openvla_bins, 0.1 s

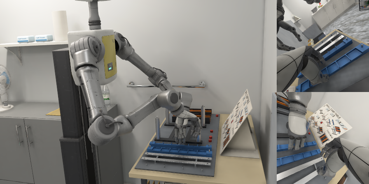R 244 211 1367, 6 97 23, 92 -14 36, 40, tips 14 22 134, 25 79 135, 6 79 136, -11 79 131. L 230 265 1546, 6 97 23, 29 -24 93, 37, tips 14 -24 134, 25 -77 136, 7 -78 135, -11 -78 132. Base. Camera 687, -6 -97 -23

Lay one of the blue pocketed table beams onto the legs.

128 128 128 128 128 128 100 128 128 128 128 128 128 128 128 128 128 128 128 128 128 128 128 128 128 91 128 128 128 128 128 128 128 128 128 128 128 128 128 128 128
